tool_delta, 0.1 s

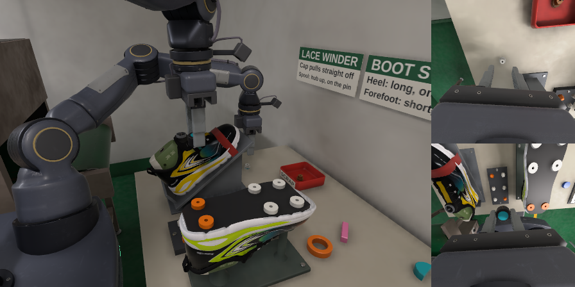R -40 188 433, 0 100 0, 33 0 -94, 31. L 100 370 743, 1 100 0, 15 0 -99, 40. Base. Camera 1247, -1 43 90, 100 2 0

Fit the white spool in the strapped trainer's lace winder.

R500500500500500500469 L496497506500499501500 B500500500
